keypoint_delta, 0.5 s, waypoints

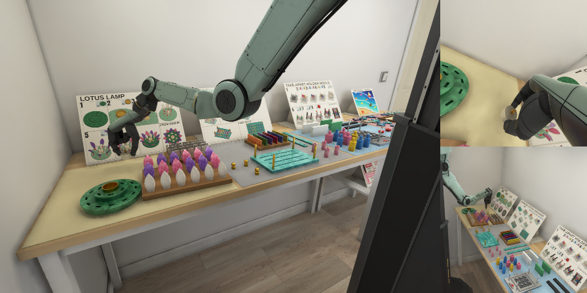R -363 286 716, -5 100 1, -100 -5 -3, 17, tips 19 30 149, 20 80 150, 8 52 78, -13 50 70. Base. Camera 357, -1 36 93, 100 2 0

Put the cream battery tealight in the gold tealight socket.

R521479377487499499516501499t501513497i502488497m500501498r500503497 B500500500
